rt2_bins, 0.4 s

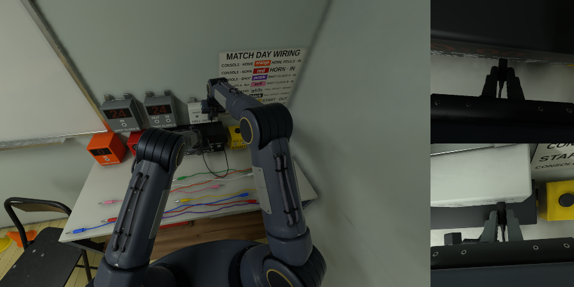R 692 -97 247, 41 7 -91, 1 -100 -7, 13. L 638 -35 57, 41 -19 -89, -1 -98 21, 13. Base. Camera 54 -14 726, 68 -11 -72, -16 -99 0

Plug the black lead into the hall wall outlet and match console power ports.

0 128 128 128 129 129 128 194 128 128 129 128 129 128 191 127 128 128
